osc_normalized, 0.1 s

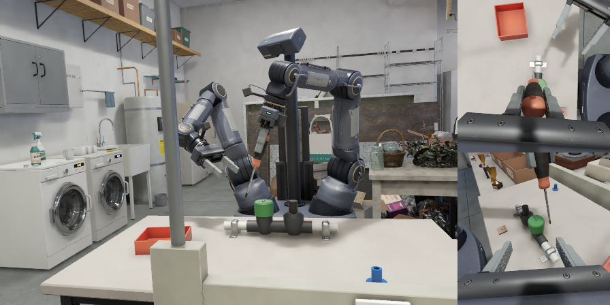R 353 -195 187, 38 76 -53, 90 -44 0, 77. L 445 -70 269, -1 -35 -94, -100 6 -1, 32. Base. Camera 1521 81 373, -97 -22 -10, -22 97 -5

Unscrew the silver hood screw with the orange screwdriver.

[0.002, -0.001, -0.001, 0.000, 0.000, 0.000, -0.40, -0.028, 0.002, 0.031, 0.108, -0.003, -0.005, 0.57, 0.000, 0.000, 0.000]
